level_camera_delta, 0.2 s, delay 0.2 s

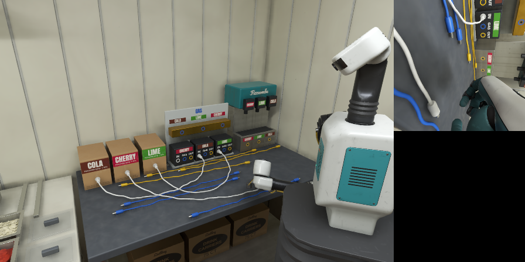R 376 697 1144, 68 68 27, -38 1 93, 12, tips 18 28 106, 17 66 108, 7 43 74, -10 41 66, -22 39 60. Base. Camera 753, 0 35 94, 100 0 0

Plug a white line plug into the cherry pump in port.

R502515500500500500499t501500500i500500500m500500500r500500500l500500500 B500500500
